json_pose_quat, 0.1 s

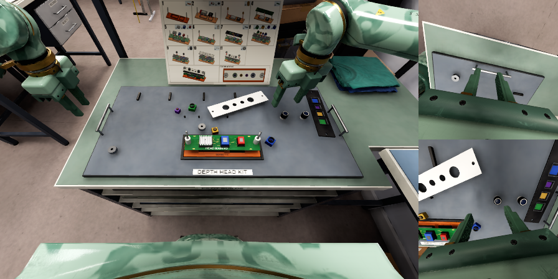R 528 -234 103, 0 1 -100, 24 -97 -1, 66. L 497 371 109, -1 1 -100, 100 0 -1, 33. Base. Head 0 58. Camera 171 0 453, 53 0 -85, 0 -100 0
{"right": {"position": [0.528, -0.234, 0.103], "rotation": [0.006, -0.992, -0.123, -0.001], "gripper": 0.066}, "left": {"position": [0.497, 0.371, 0.109], "rotation": [0.005, -0.707, -0.707, -0.001], "gripper": 0.033}, "base": [0.000, 0.000, 0.000], "head": [0.000, 1.013]}

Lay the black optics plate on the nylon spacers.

{"right": {"position": [0.550, -0.291, 0.091], "rotation": [0.001, -0.998, -0.062, 0.000]}, "head": [-0.002, 1.010]}
